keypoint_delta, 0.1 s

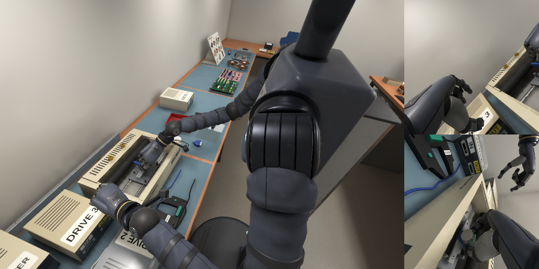R -199 684 580, -54 82 16, -30 -1 -96, 13, tips 15 27 124, 15 66 125, 6 45 63, -10 43 56, -22 41 51. L -255 584 339, -51 82 25, 64 56 -52, 40, tips 15 -9 124, 15 -84 126, 6 -44 74, -10 -40 66, -22 -39 60. Base. Camera 764, 6 63 77, 100 -10 0

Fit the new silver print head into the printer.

R500505500496500487504501512t501516496i503483495m500499501r500500500l500500500 L500500500497497502503502498t500501500i500499500m500500500r500500500l500500500 B500500500
